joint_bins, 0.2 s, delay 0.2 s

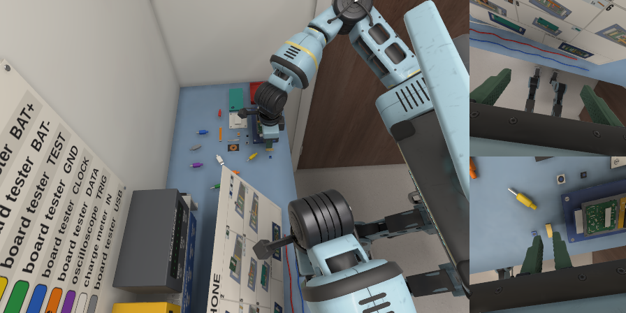R joints -9 130 31 113 111 -64 45, 474 -330 55, 0 0 -100, -4 -100 0, 17. L joints 147 25 -88 99 -66 98 -103, 460 77 217, 0 0 -100, 0 -100 0, 110. Torso joints 327. Base. Camera 555 204 796, 5 -55 -83, -99 5 -9

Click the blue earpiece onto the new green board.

126 129 128 128 127 130 129 39 128 128 128 128 128 128 128 255 128 128 128 128
